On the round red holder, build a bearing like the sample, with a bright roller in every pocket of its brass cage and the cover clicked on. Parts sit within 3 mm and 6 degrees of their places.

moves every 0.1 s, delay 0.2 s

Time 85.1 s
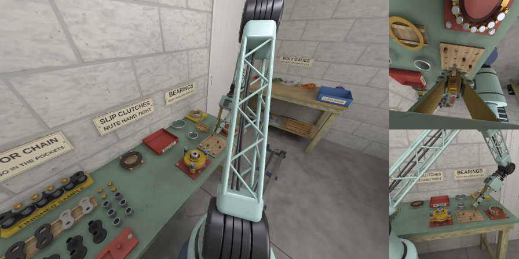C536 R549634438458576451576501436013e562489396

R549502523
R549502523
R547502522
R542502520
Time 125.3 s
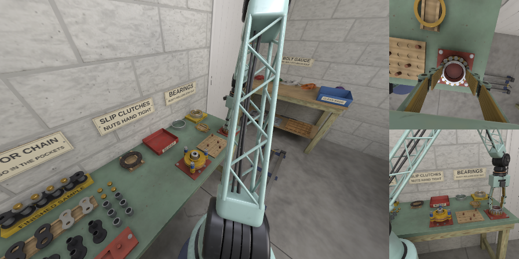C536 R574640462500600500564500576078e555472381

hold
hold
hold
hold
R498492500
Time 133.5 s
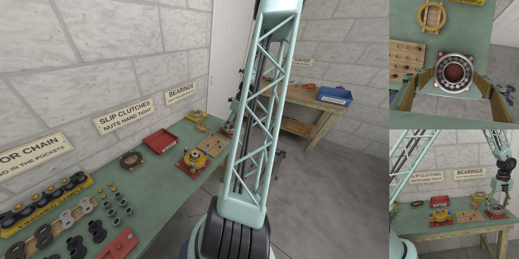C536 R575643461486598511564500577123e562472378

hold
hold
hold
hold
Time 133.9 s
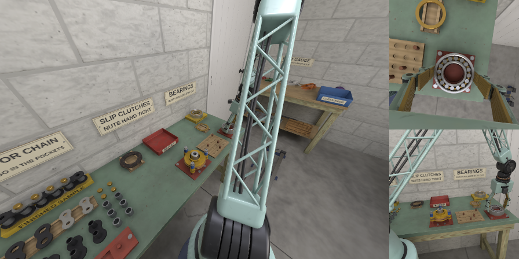C536 R575645462486598511564500577134e562472379

hold
hold
R500493500
R498486500500500500489
R489480502500500499500
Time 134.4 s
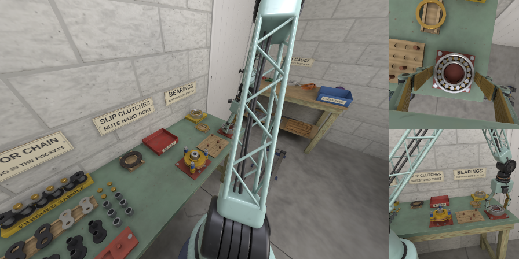C536 R575645461486598511564500577135e562472378

R477482504499500498500
R463489507497500497500
R453497509497500497500
R448502511497500496500
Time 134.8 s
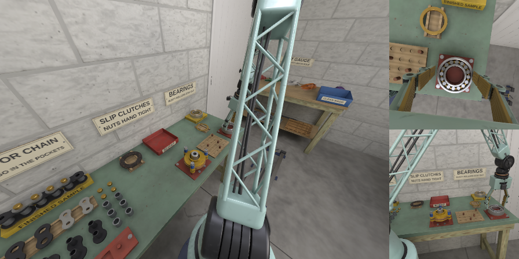C536 R569638462488599511564500576124e555468376

R448501510497500496500
R448501510497500497500
R449502510497500498500
R449501510497499498500
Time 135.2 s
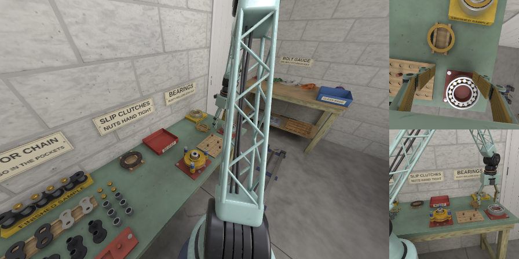C536 R548638467494600506565499576124e541470380

R450503510497499498500
R457510508498500498500
R467517506498500499500
R482519504499500500500
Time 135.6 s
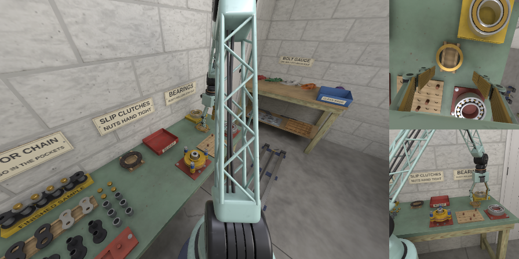C536 R527639471499600501564500577124e527473385

R492515502
R498509500
hold
hold
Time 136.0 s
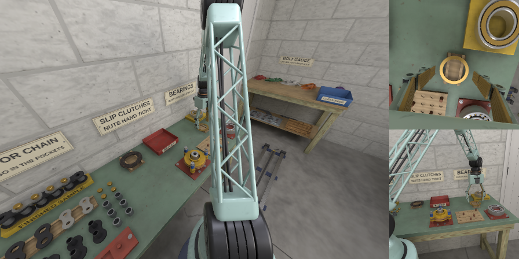C536 R520646472500600500564500576124e524477390

hold
hold
R501504500
R500509501
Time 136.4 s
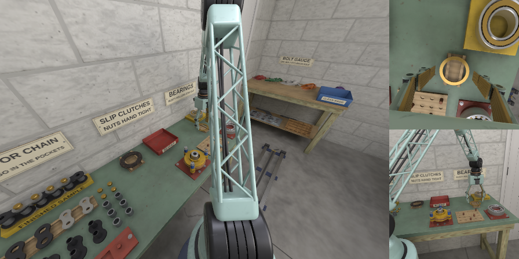C536 R520646472500600500564500577124e524477389

R500512501
R500510500
hold
R500502500
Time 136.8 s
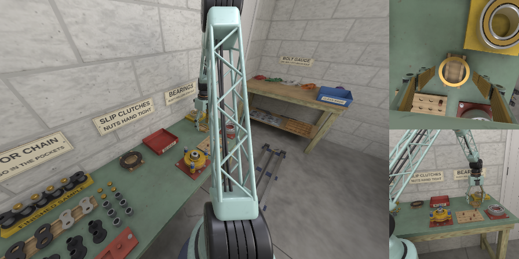C536 R520650472500600500564500577124e524479391

hold
R500500500500500500472
hold
hold
hold
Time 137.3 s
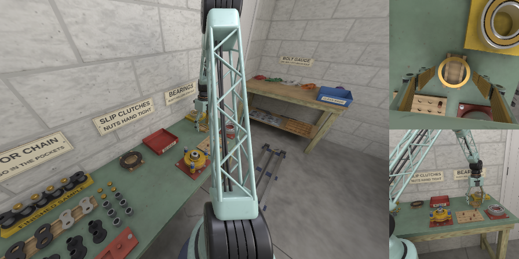C536 R520650472499600500564500577124e524479392

hold
hold
R500496500
R500487500
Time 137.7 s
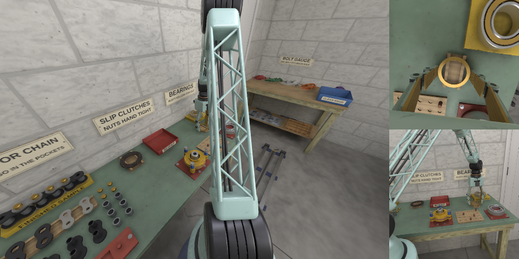C536 R520650472500600500564500577105e524479392

R506476499
R516468497
R531471495
R545484491
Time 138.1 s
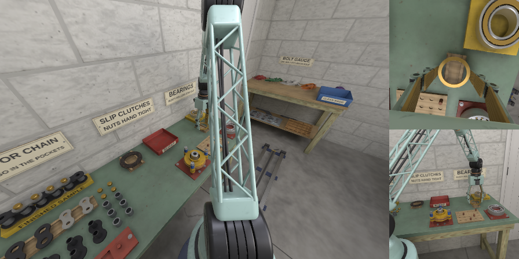C536 R522644472500600500564500577105e526475387

R554496490
R558501489
R558500489
R557500489
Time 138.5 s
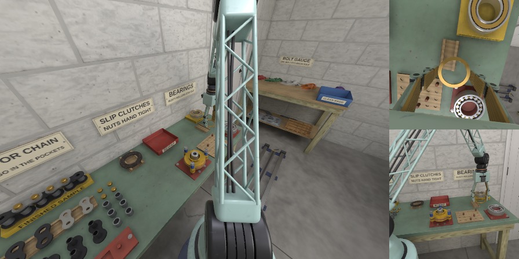C536 R540638468498600500564501577105e538471383

R554500490
R551500490
R541500492
R529500495
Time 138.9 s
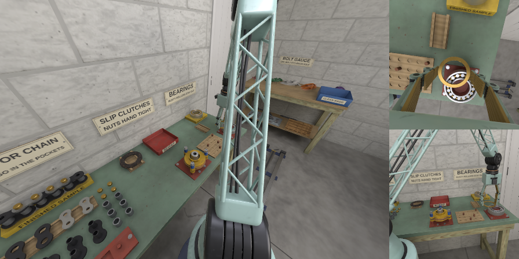C536 R564638464498600500564501577105e551471380

R516500498
R506500499
hold
hold
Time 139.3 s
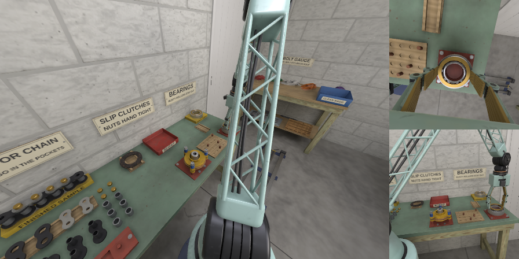C536 R575638462499600500564501576105e555471380

hold
R500503501
R500505501
R500505500
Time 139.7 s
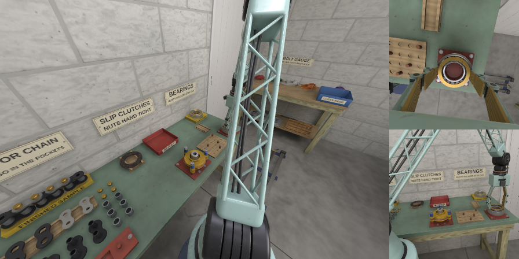C536 R574638462500600500564500577105e555471380

R500503500500500500511
hold
R500501500
hold
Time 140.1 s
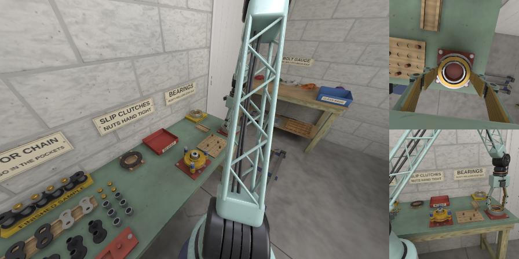C536 R575640462499600500564500577109e555472381

hold
hold
R500495500
R500492500500500500465
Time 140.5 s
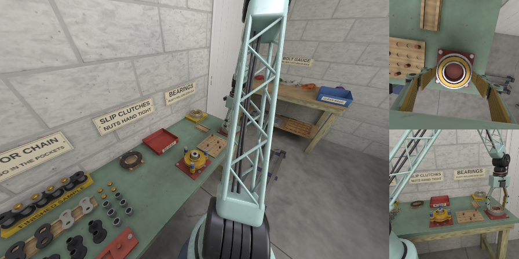C536 R575640462499600500564500577116e555472381

R500493500
hold
R500500500
hold
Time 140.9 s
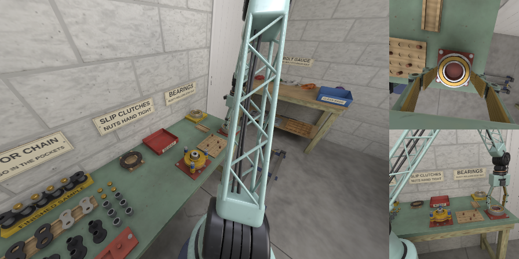C536 R575638462500600500564500577094e554471380

hold
hold
R500503500
R500505500
R500508500
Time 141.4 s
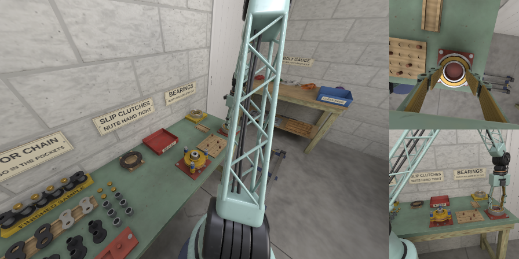C536 R575638462500600500564500577081e555471380

R500508500
R500511500
R500514500
R500515500
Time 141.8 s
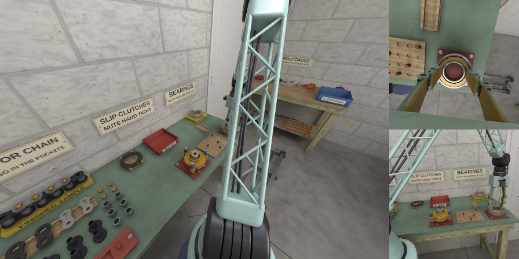C536 R575640462500600500564500577081e555472381

R500517500
hold
hold
R500509499
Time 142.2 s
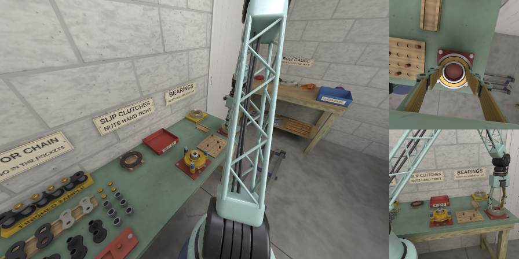C536 R575640463499600500564501577083e555473382

R500502499501500499540
R500494499501500500540
R500486500500500500540
R500472500500500500540
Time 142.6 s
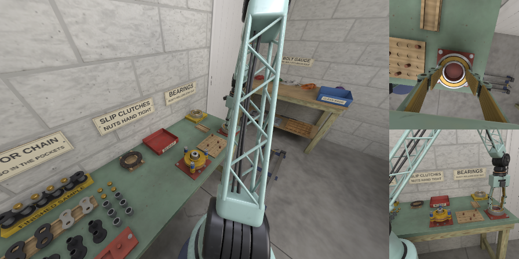C536 R575639462500600500564500577081e555472380

R499463500500500500540
R500459499500500500540
R500463500500500500540
R500472501499500500540
